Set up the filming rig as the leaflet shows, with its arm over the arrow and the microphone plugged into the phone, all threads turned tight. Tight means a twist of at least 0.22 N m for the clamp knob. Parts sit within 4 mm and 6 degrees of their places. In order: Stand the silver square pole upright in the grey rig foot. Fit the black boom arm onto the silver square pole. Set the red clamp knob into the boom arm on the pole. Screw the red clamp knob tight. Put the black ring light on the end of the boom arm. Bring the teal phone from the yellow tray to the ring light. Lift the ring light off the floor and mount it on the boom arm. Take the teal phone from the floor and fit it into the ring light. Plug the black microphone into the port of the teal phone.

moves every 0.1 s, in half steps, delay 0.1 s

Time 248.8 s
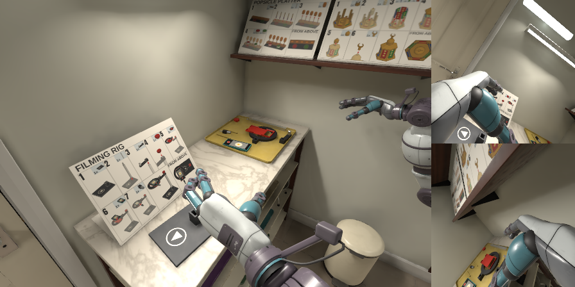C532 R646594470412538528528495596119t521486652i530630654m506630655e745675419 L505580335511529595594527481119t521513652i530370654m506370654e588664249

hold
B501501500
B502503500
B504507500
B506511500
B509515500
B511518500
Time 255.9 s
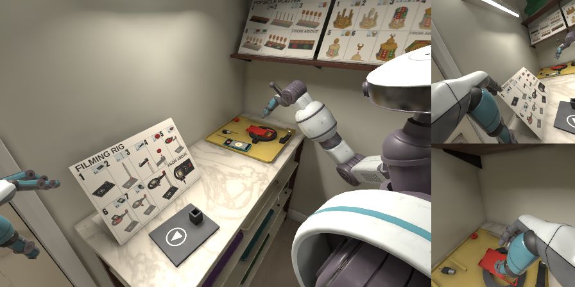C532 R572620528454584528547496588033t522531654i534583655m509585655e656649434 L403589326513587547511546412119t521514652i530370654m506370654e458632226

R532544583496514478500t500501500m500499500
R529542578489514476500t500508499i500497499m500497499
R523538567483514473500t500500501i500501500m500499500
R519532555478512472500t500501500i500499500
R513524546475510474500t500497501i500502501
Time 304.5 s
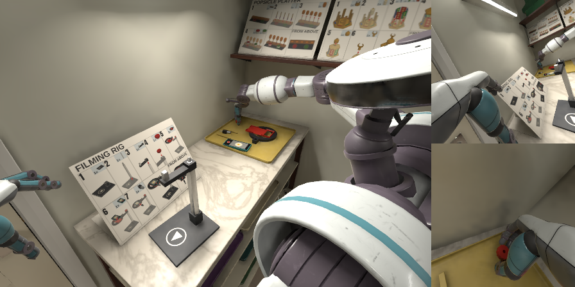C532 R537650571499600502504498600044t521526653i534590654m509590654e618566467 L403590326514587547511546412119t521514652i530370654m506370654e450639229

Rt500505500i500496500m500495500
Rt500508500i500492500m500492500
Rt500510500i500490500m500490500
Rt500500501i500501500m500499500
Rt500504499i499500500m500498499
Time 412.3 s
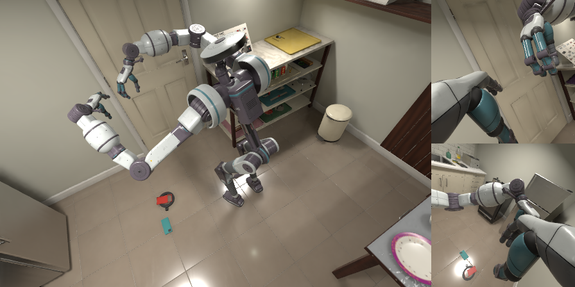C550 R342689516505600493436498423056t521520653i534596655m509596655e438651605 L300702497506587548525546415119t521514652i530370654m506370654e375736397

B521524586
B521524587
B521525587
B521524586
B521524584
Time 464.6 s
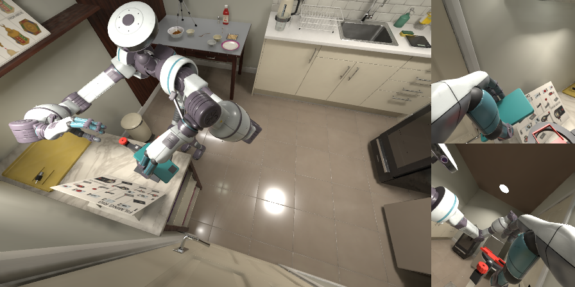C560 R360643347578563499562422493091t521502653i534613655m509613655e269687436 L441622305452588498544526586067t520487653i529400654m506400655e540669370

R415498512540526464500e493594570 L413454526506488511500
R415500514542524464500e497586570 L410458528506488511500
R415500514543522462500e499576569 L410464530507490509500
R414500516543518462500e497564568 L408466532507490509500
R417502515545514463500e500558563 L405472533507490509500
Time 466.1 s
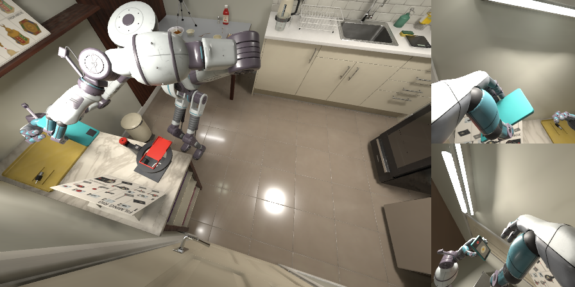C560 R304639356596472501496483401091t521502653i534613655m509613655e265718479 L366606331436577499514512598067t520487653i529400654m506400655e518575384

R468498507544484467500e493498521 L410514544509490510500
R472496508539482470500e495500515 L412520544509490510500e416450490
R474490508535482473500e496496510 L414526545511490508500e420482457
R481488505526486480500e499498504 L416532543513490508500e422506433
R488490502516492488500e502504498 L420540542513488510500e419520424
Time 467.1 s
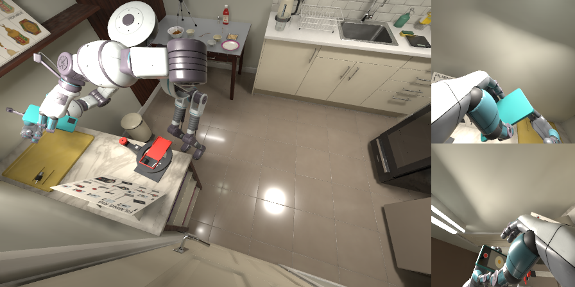C560 R295634358584446501513519403091t521502653i534613655m509613655e264718482 L324625354424565500491489599067t520487653i529400654m506400655e473576356

L469556531516490511500e440556446
L480542523513492508500e456550456
L489530516509494506500e471540467
L494518511e485524481
hold
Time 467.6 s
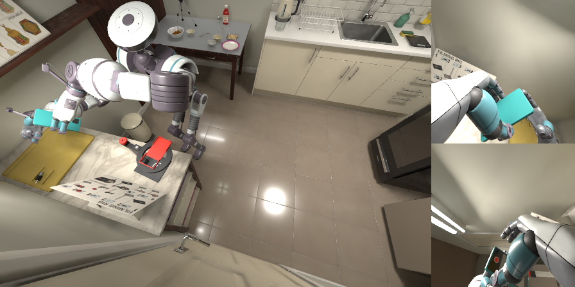C560 R295635358584446500513520403091t521502653i534613655m509613655e264718482 L318636360419559501485478596067t520487653i529400654m506400655e462587346

hold
hold
hold
hold
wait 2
R508498501500500498500i500502500
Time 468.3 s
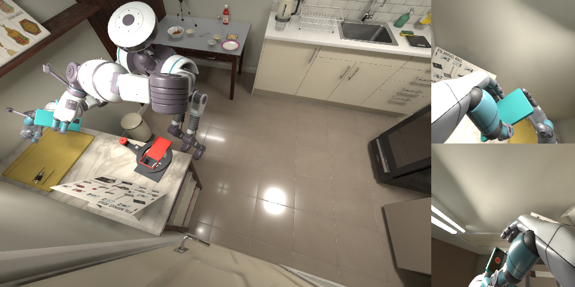C560 R295635358584446500513520403091t521502653i534613655m509613655e264718482 L318636360419559501485478596067t520487653i529400654m506400655e462587346

R516498503500498498500t500504501i499500500m500498500
R528496505503498496500t500501500m500499500
R536494506503496494500t500501500i500501500
R534492504t500506500i500498500m500497500
R528488503t501515500i500494500m500493499
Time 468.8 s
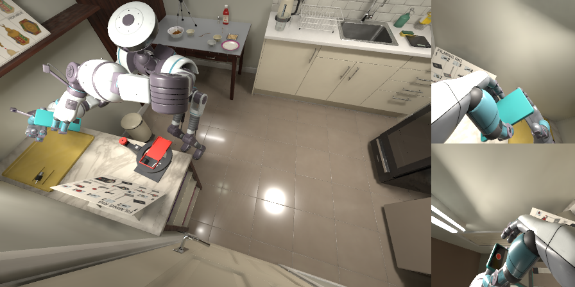C560 R302633359582443501516521403088t521505654i533614655m509612655e265720483 L318636360420559501485478596067t520487653i529400654m506400655e462587346

R522486502t501517500i500492500m500491499
R520486501t500495500i500501500m500503500
R514490500t499491500i500500499m500503501
R510494500t499486499i500504499m500506500
R506496499t500494499
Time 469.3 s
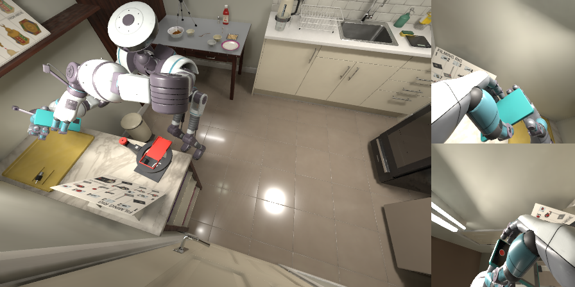C560 R306630359582443501516521403082t521507654i533609654m509610655e264719482 L318636360419559501485478596067t520487653i529400654m506400655e462587346

Rm500502500
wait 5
R502498498
Rt500503500i500497500m500498500
Rt500507500i500493500m500495500
Rt500510500i500490500m500492500
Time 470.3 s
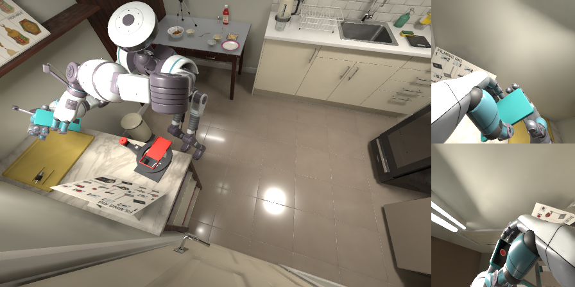C560 R307630358582443501516521403085t522505653i533610654m509611655e264719481 L318636360420559501485478596067t520487653i529400654m506400655e462587346

Rt500511500i500489500m500490500
Rt500510500i500494500m500489500
Rt500499500i500500501m500499500
Rt501511500i500494500m500496499
Rt501525497i499488499m500490497
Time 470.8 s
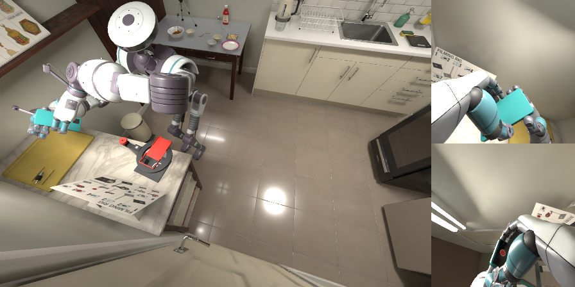C560 R307630358582443501516521403069t522513653i534602655m509603655e264719481 L318636360420559501485478597067t520487653i529400654m506400655e462587346

Rt502535494i499482498m500484496
hold
Rt502534494i499481498m499483497
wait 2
Lt502481498i500510500m500507499
Rt502532495i498483498m500485497 Lt501494500i500504500m500502500
Lt500501500i500499500m500499500
Rt502531495 L500500500
Li500499500m500499500
Rt503530495i499484498m499486497 Lt500501500m500499500
Lt500503500i500497500m500497500
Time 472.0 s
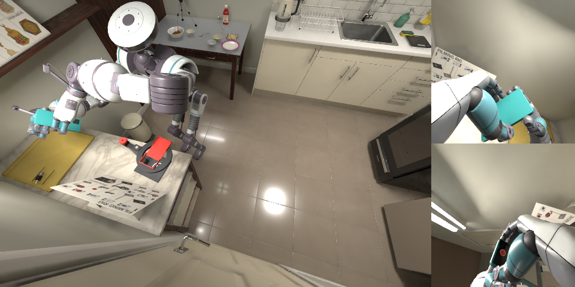C560 R307630359582443501516521403067t521514653i533601655m509602654e264719481 L318636360419559501485478597071t520489653i529398655m505398655e462587346

Lt501506500i500493500m500493500
R502498500500500498500 Lt501507500i500491500m500491500
Lt501504500
hold
hold
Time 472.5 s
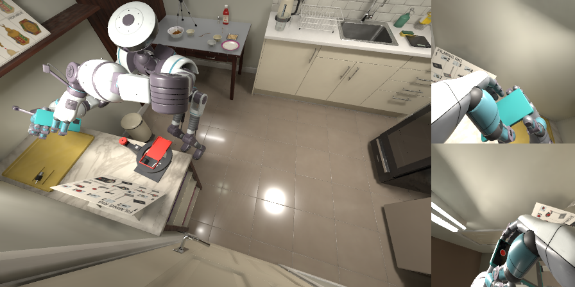C560 R307630358582443501516521403067t521514653i533601655m509602654e264719481 L318636360419559501485478596087t521496653i529389655m505388655e462587346

L502500500
L506496501
L512492500
L520484499
L530478501t500502500i500498500m500498500
L540470501t500505500i500494500m500495500
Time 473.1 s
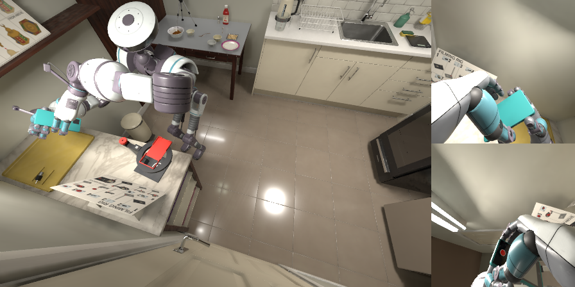C560 R307630358582443501516521403067t521514653i533601655m509602654e264719481 L321634360419559501485478597087t521496653i529389655m505388655e467586347

R500500500 L549468498498502500500t500501500i500498500m500498500
R496504501 L562464494493506495500t500503500i500496500m500496500e571510510
R490508500 L575460490487510492500t500505500i500495500m500494500e585516514
R478516500499500504500 L587456486484512489500t500509500i500491500m501491500e600522520
R469524503498502510500 L596456483482514489500t501510499i500490499m501490499e610532524
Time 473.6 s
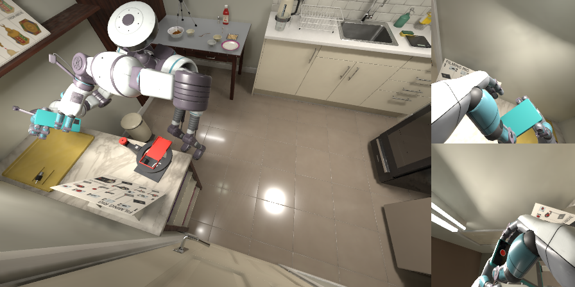C560 R305631359582443501516521403067t521514653i533601655m509602654e264719482 L337624359422562501489485598101t521503653i530381655m505381655e488589351

R460530508494502521500 L599458480482514489500t501509498i500492499m500490499e612544524
R458532509491504533500 L599460476484514489500i500495499m500494500e609552526
R456538511489504545500 L602466472487512490500e605564525
R457540515487504553500 L602470468489512490500e599572526
R452548519486504559500 L603474466489510492500t500501500e592578529
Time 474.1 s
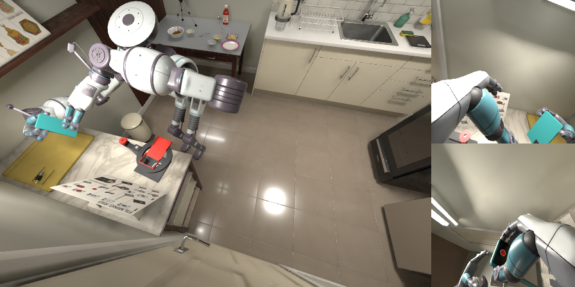C560 R295641361595468502507517402067t521514653i533601654m508602654e259712485 L364614353428569500500500600119t522513651i530371654m506370655e516604358

R450554522484502560500 L603478464489510494500e586584532
R443564527484500560500 L601482462487510494500e578588531
R441572529484500558500 L602484460487510494500
R441576529485498556500 L602490458485508495500
R445576529483496554500 L600496458480508497500
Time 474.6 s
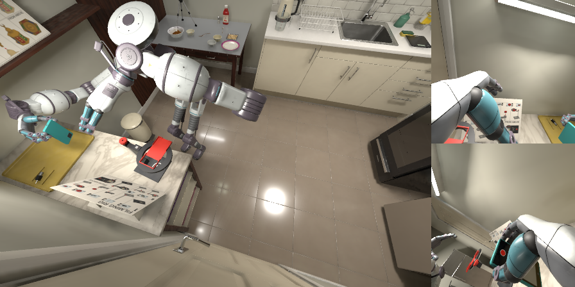C560 R280661367598521500500504400067t521514653i533601654m508602654e254704491 L392609343432573498510512599119t522514651i530371653m506370655e537628367

R451564526479498553500 L600500456476508498500
R462554524474500550500 L600504456474506498500
R472540522468500549500e497498542 L600510456472506495500
R481534519464500549500e501504545 L599514455470506495500
R479534519466500549500e502508549 L597520453471506493500
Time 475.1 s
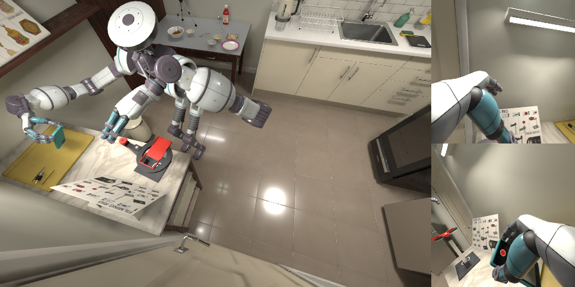C560 R269678373578561490504480402067t521514653i533601654m508602654e253703501 L419611331434574485517534593119t522514651i530371653m506370655e549657380

R474546522470502550500 L595526453471506489500e524590553
R466558525477502551500 L591532452474506488500
R461566528485504554500 L589538452476506486500
R459576528495504558500 L585546453478506484500
R461578528503502557500 L583552453480506485500
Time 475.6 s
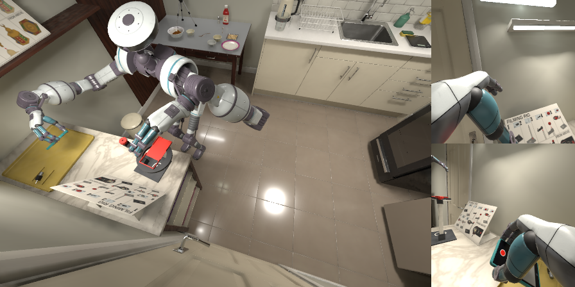C560 R258694378542587473517463408067t522514653i533601654m508601654e254704517 L444619318440575471527553580119t522514651i530371653m506370655e553679393

R464576522516498551500 L578560454486508484500
R467572517527496543500 L574568453497508481500e506538535
R472560510531496533500 L568574454505508483500e506518527
R477550506531494523500 L564578458513512484500
R485536506522494514500 L555582462519514485500
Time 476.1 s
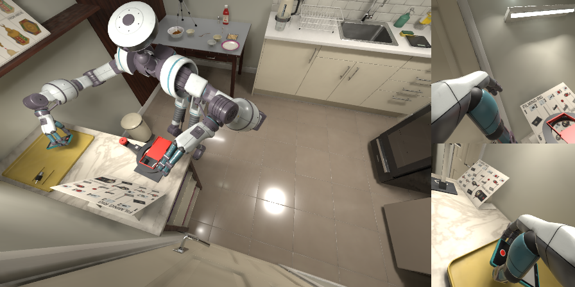C560 R248713384506599491529489405067t522514653i533601654m508601654e251699516 L464637307450582471541552575119t522514652i530371653m506370655e554689401

R489522504513496508500 L548582467523516485500
R495512503 L536576476522516487500
R500500500502500502500 L527564482520514489500
L518550489515510492500
L511532494509506495500
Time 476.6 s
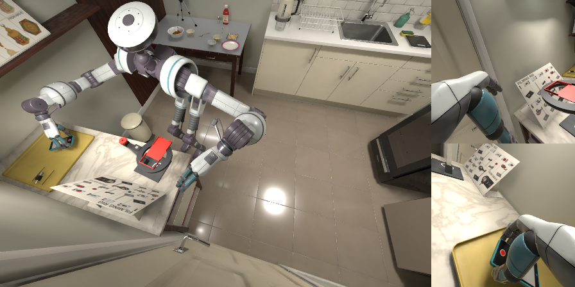C560 R246717385501600500532499405067t522514653i533601654m509601654e251698514 L475657301456590494557533576119t522514652i530371653m506370655e554688401

L505514497
hold
hold
Rt501530495m500487498 L500500500
hold
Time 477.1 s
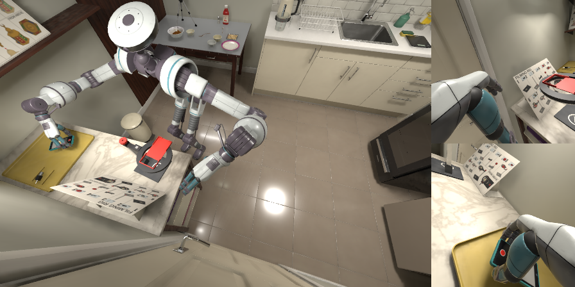C560 R246717385501600500532499405067t522514653i533601654m509601654e251699514 L476660300457590497558530576119t522514652i530371653m506370655e554688401

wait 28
Rt502529495
hold
hold
hold
R502506500500500502500
R502516500499500504500
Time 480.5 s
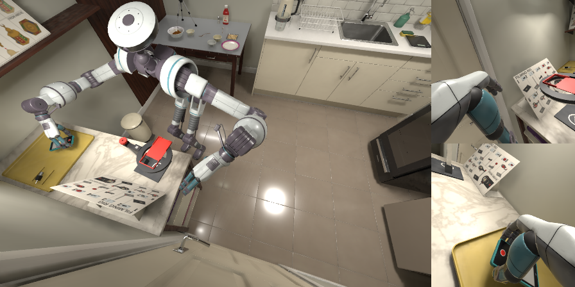C560 R246718385500600500532500405067t521514653i534601654m509602655e251699514 L476660300457590497558530576119t522514652i530371653m506370655e554688401

R502530502497500506500t502528496
R502538502497500508500i499485498
R502540502
R502534500499500506500
R502528500
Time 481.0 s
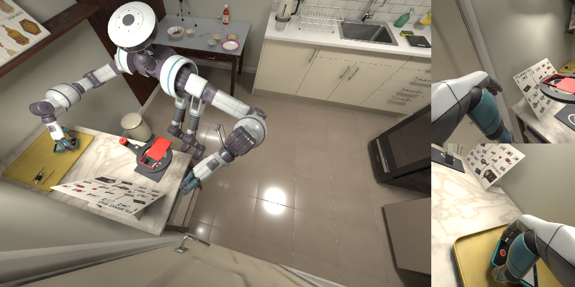C560 R246727385496600498532500405067t521514653i534601654m509602655e253702517 L476660300457590497558530576119t522514652i530371653m506370655e554688401

R500520500
R500512500
R500508500t502521497i499489499m500490498
Rt501507500i500496500m500497500
Rt500499500i500501500m500501500
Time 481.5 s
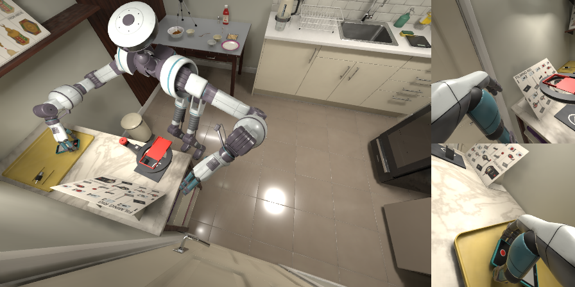C560 R246730385495600498532500405069t521513653i534602654m509602655e253702518 L476660300457590497558530576119t522514652i530371653m506370655e554688401

hold
Ri500501500m500501500
Rt500499500i500501500m500501500
Rt500497500i500503500m500503500
Rt500492500i500507500m500507499
Rt500488500i500511500m500511499
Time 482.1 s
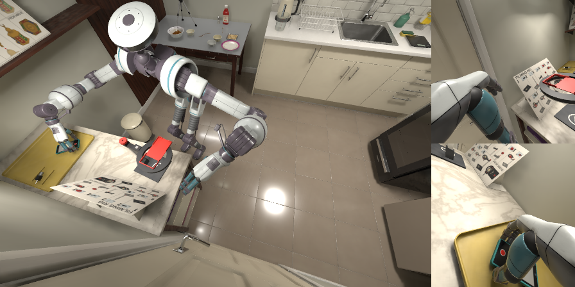C560 R246730385494600498532500405073t521512653i534605654m509605655e253702518 L476660300457590497558530576119t522514652i530371653m506370655e554688401

Rt500488499i500508500m500507499
Rt500490499i500503500m500501500
hold
Rt500502500i500499500
R500496500t500505501
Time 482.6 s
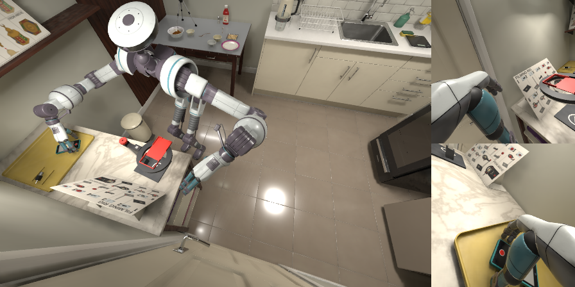C560 R246730385495600498532499405094t521499652i534614654m509612654e253703518 L476660300457590497558530576119t522514652i530371653m506370655e554688401

R500486500i500497500m500499500
R492474497t500505501m500499500
R483468495t500508501i500496501m500496500
R469470491502500498500t500501500i500498500m500499500
R456474485503500496500t500503500i500497500m500498500
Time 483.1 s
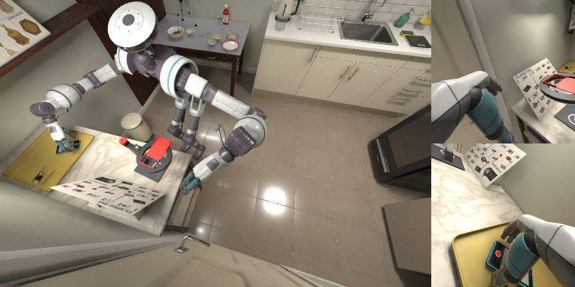C560 R243725384495600498532500405081t521508654i534610655m509609654e252701515 L476660300457590497558530576119t522514652i530371653m506370655e554688401

R448480481503500494500t500498500i500500499m500501500
R444482481t500499500i500501500
R450484484502500498500
R461488488502498498500e495486471
R477494494
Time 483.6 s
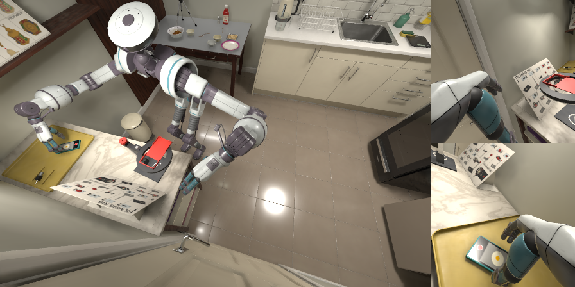C560 R231720380499600500532501405083t521507654i534610654m509610654e250698505 L476660300457590497558530576119t522514652i530371653m506370655e554688401

R488496496
R498500500
hold
Rm500499500
hold
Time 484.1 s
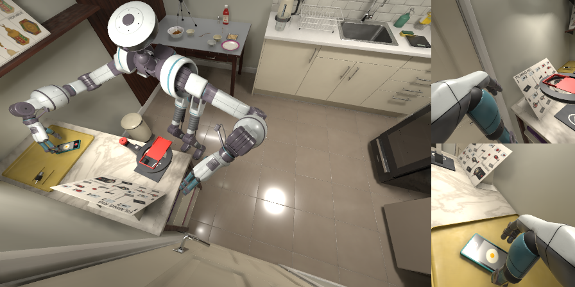C560 R228719379499600501533501405083t521507654i534610654m509609654e250698504 L476660300457590497558530576119t522514652i530371653m506370655e554688401

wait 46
R510508502
R519518505500502500500
R527530508502502502500
R527536508
R519538505
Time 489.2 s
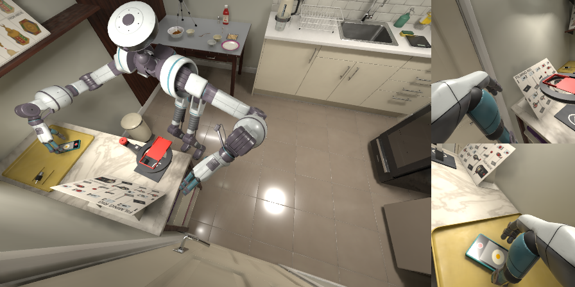C560 R233725381498600501532502405083t521507654i534610654m509609654e251700508 L476660300457590497558530576119t522514652i530371653m506370655e554688401

R506536503
R500526502
R500518502
R500508500
R500508500
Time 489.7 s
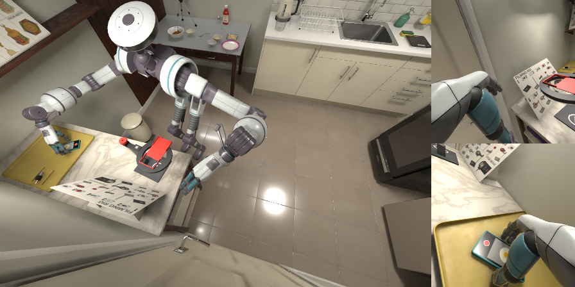C560 R234730381498600501532501405082t521507654i534610654m509609654e252702509 L476660300457590497558530576119t522514652i530371653m506370655e554688401

Rm500501500
Ri500497500m500498500
Rt500504499i500494500m500495500
Rt500507499i500491500m500491500
Rt500510500i500488501m500489501
Rt500501500i500494500m500494500
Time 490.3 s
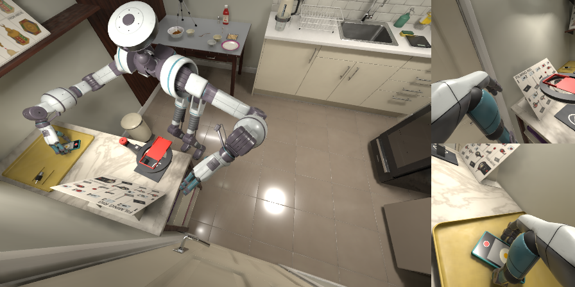C560 R234730381498600500532501405072t521512653i534606655m509603654e252702509 L476660300457590497558530576119t522514652i530371653m506370655e554688401

Rt501511500i500494500
Rt501524498i499491499m500491498
Rt502534495i499485499m500486497
Rt502531495m500485497
R498500502t502533494i499481498m499481496
R498492502
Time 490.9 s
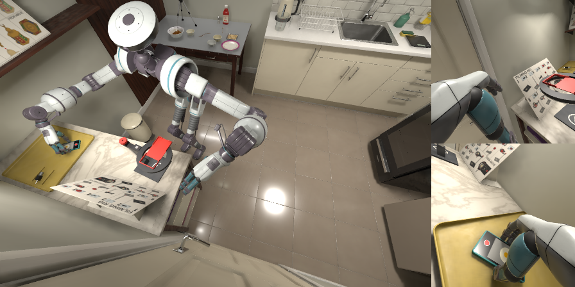C560 R234730381498600500532501405067t522516653i534604654m509603654e252702509 L476660300457590497558530576119t522514652i530371653m506370655e554688401

R498476500
R500460500
R502458500
R502466500
R500478498t501532494i499483498m500483496
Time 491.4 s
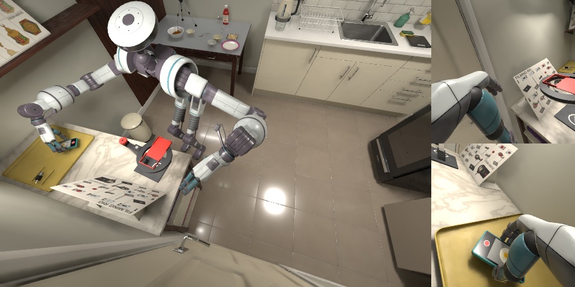C560 R234722381498600501532502405067t522515653i534603654m509602654e251699508 L476660300457590497558530576119t522514652i530371653m506370655e554688401

R498488500
hold
Rt502531495i498484499m499484497
hold
hold
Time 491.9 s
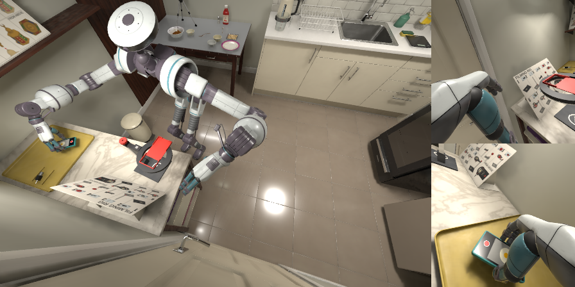C560 R234721381498600501532502405067t521515653i533602655m509602654e251699508 L476660300457590497558530576119t522514652i530371653m506370655e554688401

Rt502530495i499485499m500484497
hold
Rt502531495
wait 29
R506486499497498504500
R514470498493496507500
R527448496488492510500
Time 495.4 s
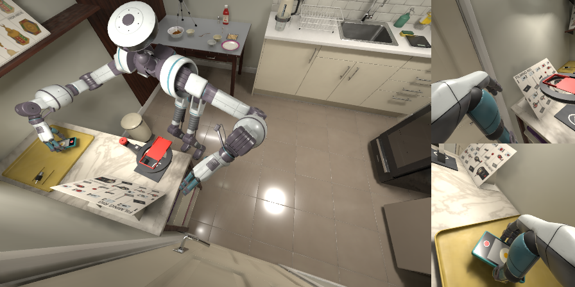C560 R235719381496600500533501405067t521515653i534602655m509602654e251698509 L476660300457590497558530576119t522514652i530371653m506370655e554688401

R537432496486488514500
R550418492481486517500e493480517
R558414491479484519500
R567414489479484519500
R573416486481484515500
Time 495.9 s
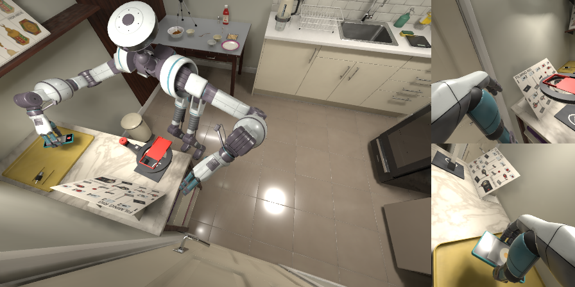C560 R246700379482597483544492411067t521515653i534602655m509602654e249694512 L476660300457590497558530576119t522514652i530371653m506370655e554688401

R578420484484486512500
R580424483484488510500
R582428481487488504500
R584428481492488501500
R584432479496488499500
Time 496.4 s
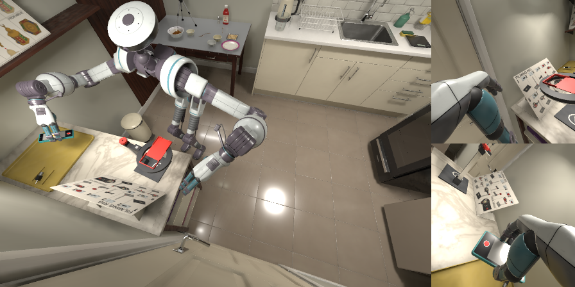C560 R267680374477592467555485418067t521515653i534602655m509602654e248692503 L476660300457590497558530576119t522514652i530371653m506370655e554688401

R587436478496490497500
R589438478499490494500
R591440478499490494500
R593442477499490494500
R593446477499490494500
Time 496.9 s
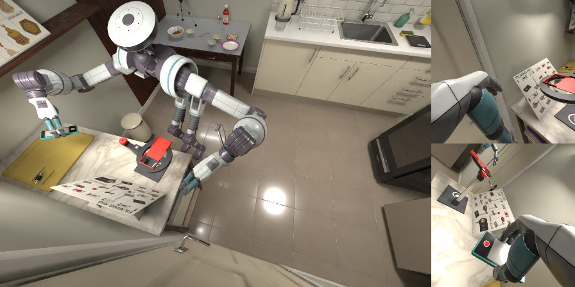C560 R291663368482592464562482424067t521515653i534602655m509602654e249688484 L476660300457590497558530576119t522514652i530371653m506370655e554688401

R595448477497490493500
R595450477497490493500
R597452475497490493500
R597454475497490493500
R599456476499490494500t503531494
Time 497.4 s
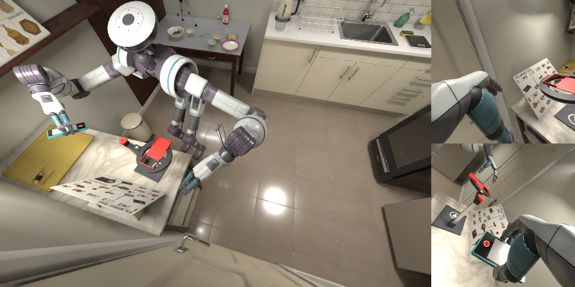C560 R317650362491592461567477430067t521515653i534602655m509602654e253683462 L476660300457590497558530576119t522514652i530371653m506370655e554688401

R599460476499490492500
R599462476497490491500
R599466476497490491500
R602468474497490493500
R603470474497490493500
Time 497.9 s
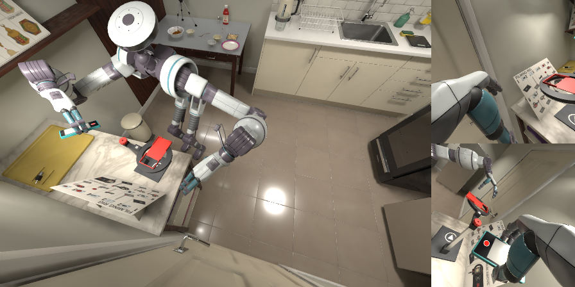C560 R343640355500592460571472436067t522515653i534603655m509602654e263676441 L476660300457590497558530576119t522514652i530371653m506370655e554688401

R605474475497490493500
R605476475499490492500t502530495
R605480475499488492500
R603484474499488494500
R606492473503488494500e543466446
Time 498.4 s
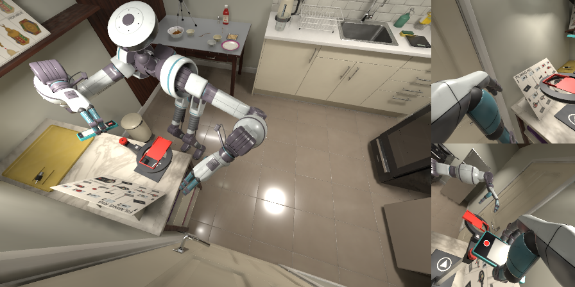C560 R372634349509591460576467443067t522515653i534603655m509602654e277671422 L476660300457590497558530576119t522514652i530371653m506370655e554688401

R606496473507488495500e527428462
R606502473511488496500t501529495m499485497e526422464
R604508472515488496500e551448450
R602520470520486499500
R601530468524486502500
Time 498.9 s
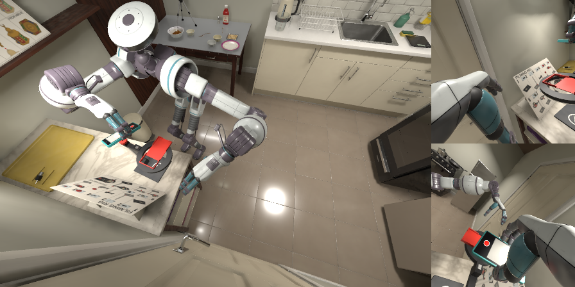C560 R400635342515595471581471448067t522515653i534603655m509602654e290657408 L476660301457590497558530576119t522514652i530371653m506370655e554688401

R594544469526484502500
R585552473526484504500e568484456
R568554481523486506500e545460473
R551550486519488505500e529450484
R532540491514490502500e515464492
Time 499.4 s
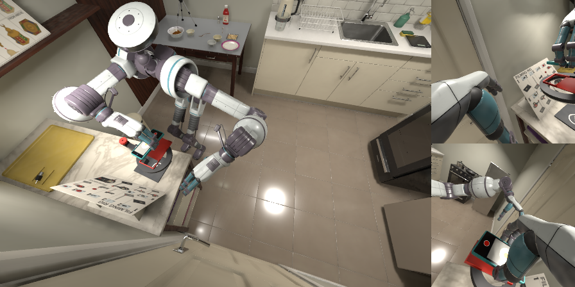C560 R422649336512599497588488455067t522515653i534603655m508602654e306650398 L476660300457590497558530576119t522514652i530371653m506370655e554688401

R517530493508494501500e507480497
R505514495504498501500e504492499
Re500498500
R498498502
hold
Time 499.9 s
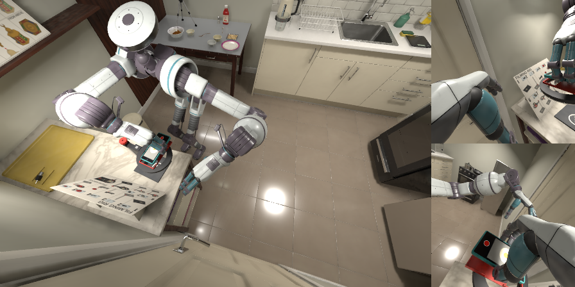C560 R426654335511599503590491458067t522515653i534603655m508602654e307647397 L476660300457590497558530576119t522514652i530371653m506370655e554688401

hold
Rt500529495
hold
hold
hold
